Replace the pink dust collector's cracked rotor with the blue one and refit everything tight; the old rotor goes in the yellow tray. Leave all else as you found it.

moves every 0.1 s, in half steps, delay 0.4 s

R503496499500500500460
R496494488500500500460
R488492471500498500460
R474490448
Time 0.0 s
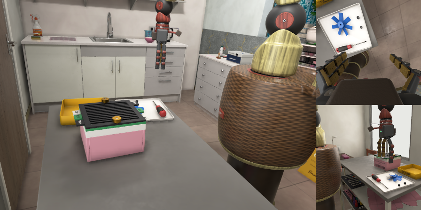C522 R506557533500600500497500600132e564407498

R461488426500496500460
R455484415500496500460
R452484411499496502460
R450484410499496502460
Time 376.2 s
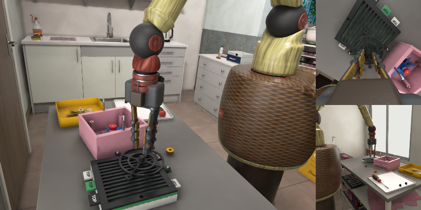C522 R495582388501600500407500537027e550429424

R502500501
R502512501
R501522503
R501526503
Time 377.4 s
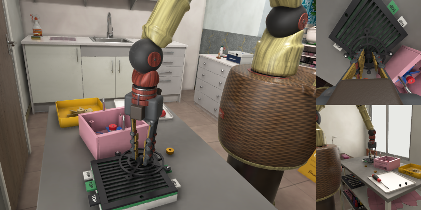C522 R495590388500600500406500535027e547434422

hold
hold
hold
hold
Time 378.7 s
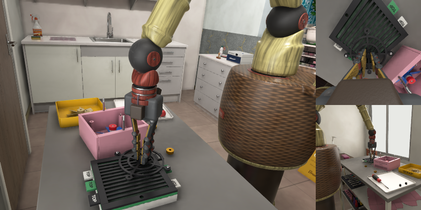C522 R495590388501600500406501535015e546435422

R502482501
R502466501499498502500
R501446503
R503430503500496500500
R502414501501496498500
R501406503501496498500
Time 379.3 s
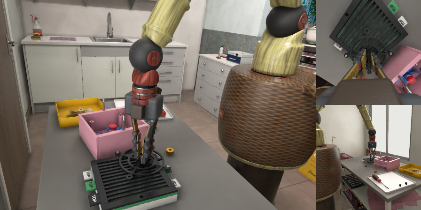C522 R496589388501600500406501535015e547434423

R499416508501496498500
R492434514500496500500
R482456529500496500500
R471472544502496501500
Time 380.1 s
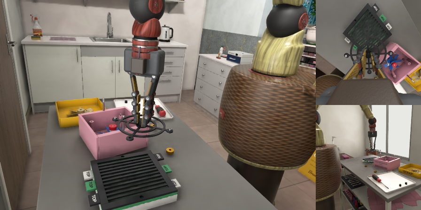C522 R493561391500600499404500529015e557417431

R445496586502496501500
R448498578501494503500
R458500565
R469506550501496503500
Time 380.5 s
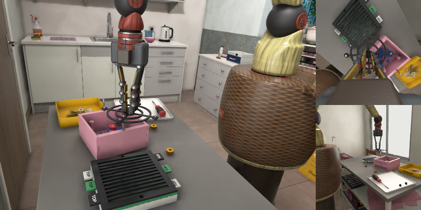C522 R482559407501600499403501525015e551417439

R481522531
R491540516502496501500
R500558506
R501566503499496502500
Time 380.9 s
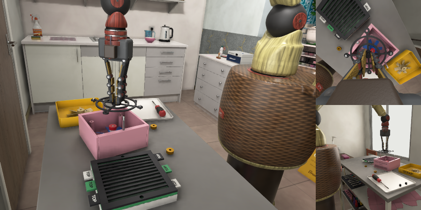C522 R470560423501600499402501522015e545420447

R503558503
R503538503499498502500
R503514503
hold
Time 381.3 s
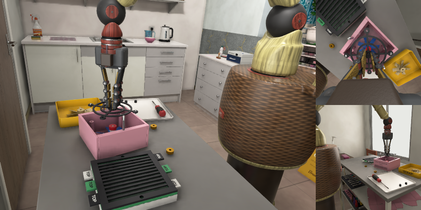C522 R467568427501600500402501520015e540426447

hold
R502496501
hold
hold
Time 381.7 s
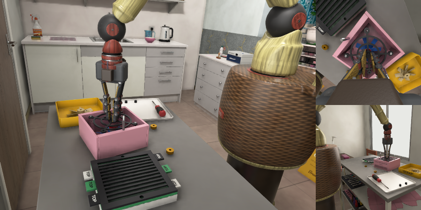C522 R467578427500600500402500518015e536431446

hold
hold
R504498502
R502504501503502499500
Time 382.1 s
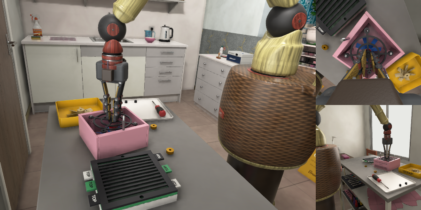C522 R467578427500600500402500518015e536431446

R500506500503504497500
R500504500
R501502503500502500500
R503500503
hold
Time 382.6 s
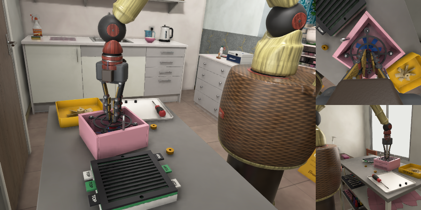C522 R467579427500600501402500518015e536432446

R502500501
R502502501
hold
R502500501
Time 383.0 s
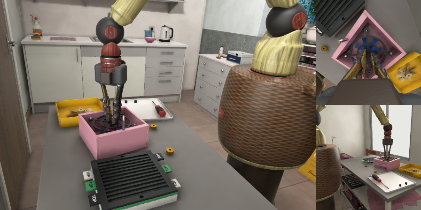C522 R467580427501600501402501520015e535433446

hold
R502498501
R501498503
R501498503500500500500
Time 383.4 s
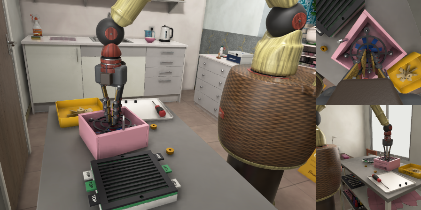C522 R467581427501600501402501520015e534433445

R501498503
hold
R502496501
hold
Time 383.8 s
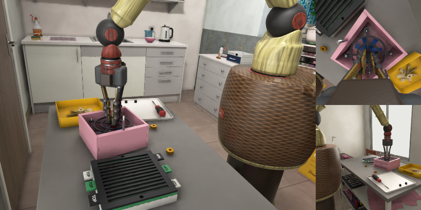C522 R467582427501600502402501520015e534434445

hold
R502498501
R502498501500500500512
hold
R501498503
hold
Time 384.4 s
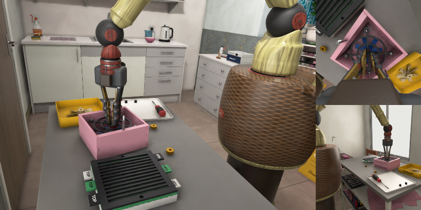C522 R467582427502600502402501520015e534434445

hold
hold
R504496502
hold
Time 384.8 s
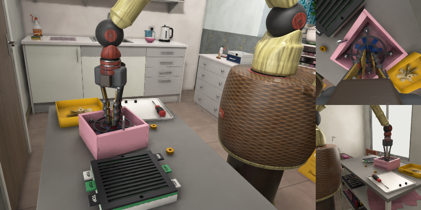C522 R467582427502600502402501520020e534434445

hold
R501476503499504502500
R501454503499510502519
R503432503500528500500
R508424506499546497500
R512432513498552499500
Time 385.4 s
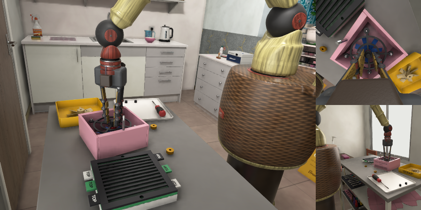C522 R467582427502600502402501520027e534434445

R517450527500550500500
R532472548500552500500
R542484565500556500500
R554494579500562500500
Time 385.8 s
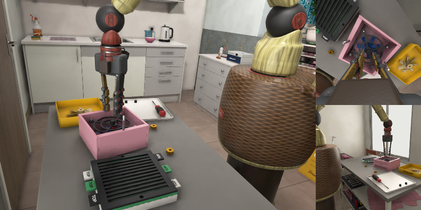C522 R467570427502600501408501540030e539426447

R561496588500566500500
R564496591500568500500
R565496589501570498500
R563496589501570498500
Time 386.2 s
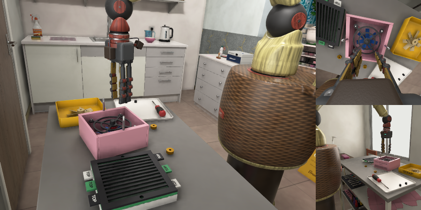C522 R473563437501600500431501572046e545419453

R562498591503570499500
R562498591502570501500
R563498589502570501500
R560504585501570498500
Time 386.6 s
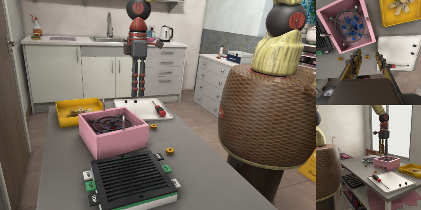C522 R486562456501600499476501597046e553413463

R555514581501572498500
R546532567503572499500
R535550551503572499500
R524570531503570499500
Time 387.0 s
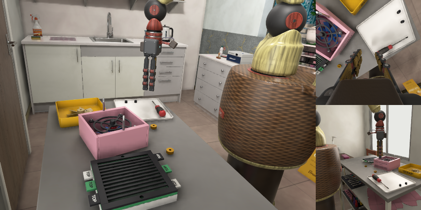C522 R499563476500600499529501596046e561408472

R515580517503566499500
R506570507503554499500
R502550501502536501500
R503524499502518501500
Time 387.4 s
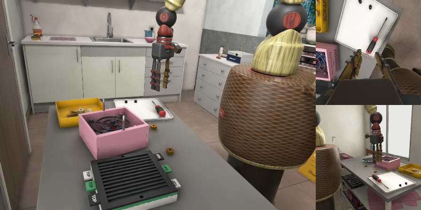C522 R508570491499600499575501567046e561410480

hold
hold
hold
hold
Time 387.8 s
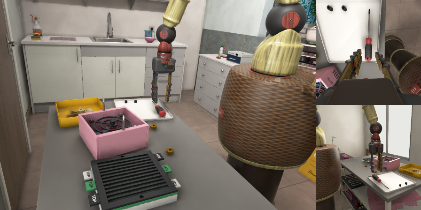C522 R509585493500600500595499532046e552420483

R498500499
hold
hold
R503496499
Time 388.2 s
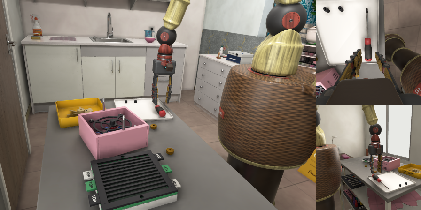C522 R510586493500600501596500529046e551421483

hold
hold
R502514505499502502500
R501530509
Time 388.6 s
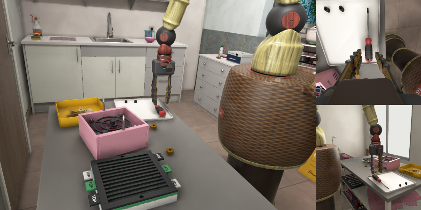C522 R509586493500600501596499529046e551421483

R501538507498502499500
R500536504
R501536503
R502530501
R503516499
